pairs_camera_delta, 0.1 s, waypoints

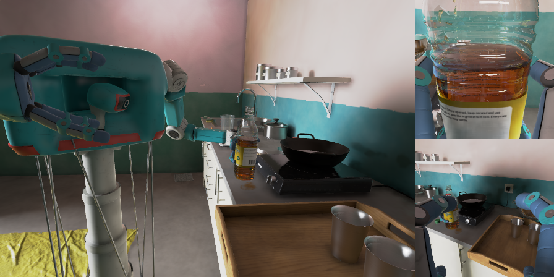R -165 -71 310, 84 -12 53, 37 83 -41, 118, tips 0 -49 122, 53 0 123, 0 83 118, -83 0 118. L 143 48 803, 10 24 -96, -68 -69 -24, 100, tips 0 55 124, 60 0 124, 0 -59 124, -55 0 124. Camera 367, 2 -97 -24

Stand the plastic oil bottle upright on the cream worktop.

R: position x=+1 y=+0 z=+0 rotation rx=+0.2 ry=+0.0 rz=-0.2 grip=+1 thumb thumb_x=+0 thumb_y=+0 thumb_z=+0 index index_x=+0 index_y=+0 index_z=+0 middle middle_x=+0 middle_y=+1 middle_z=+0 ring ring_x=+0 ring_y=+0 ring_z=+0 | L: position x=-2 y=+16 z=+2 rotation rx=+0.3 ry=+0.3 rz=-1.5 grip=-15 thumb thumb_x=+0 thumb_y=-8 thumb_z=+0 index index_x=-14 index_y=+0 index_z=+1 middle middle_x=+0 middle_y=+18 middle_z=+0 ring ring_x=+16 ring_y=+0 ring_z=-1
